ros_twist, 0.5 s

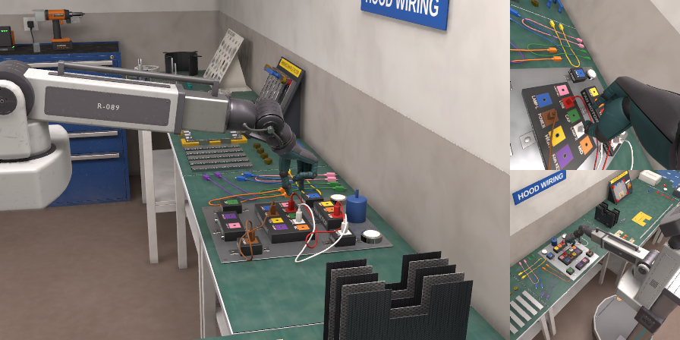R 684 97 111, 1 -3 -100, 81 59 -1, 12, tips 15 26 122, 15 69 123, 6 37 88, -8 31 78, -18 32 71. Base. Camera 357 -1375 678, 14 93 -33, 99 -15 0

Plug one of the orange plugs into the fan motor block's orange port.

twist: {linear: {x: -0.008, y: 0.140, z: 0.018}, angular: {x: 0.36, y: 0.12, z: -1.01}}
gripper: {position: 0.012}
thumb: {thumb_x: 0.000, thumb_y: 0.000, thumb_z: 0.000}
index: {index_x: 0.000, index_y: 0.000, index_z: 0.000}
middle: {middle_x: 0.000, middle_y: 0.000, middle_z: 0.000}
ring: {ring_x: 0.000, ring_y: 0.000, ring_z: 0.000}
little: {little_x: 0.000, little_y: 0.000, little_z: 0.000}
cmd_vel: {linear: {x: 0.000, y: 0.000}, angular: {z: 0.000}}
